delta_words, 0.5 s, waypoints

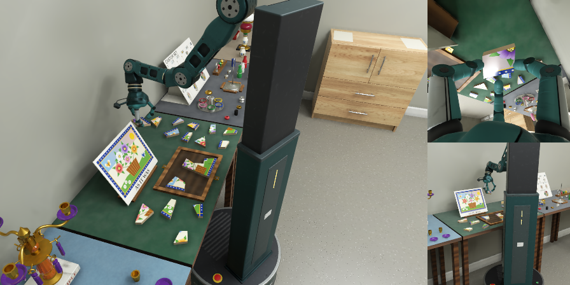R -310 781 1164, 10 99 13, 3 -13 99, 49, tips 0 -39 149, 33 19 149, -19 11 145. Base. Camera 952, 1 62 79, 100 -2 0

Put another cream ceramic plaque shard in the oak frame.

R right 54 down 20 near 35 tipaway 12 ccw 40 tipleft 9 close 15t500512496i486492495m501500499 B500500500
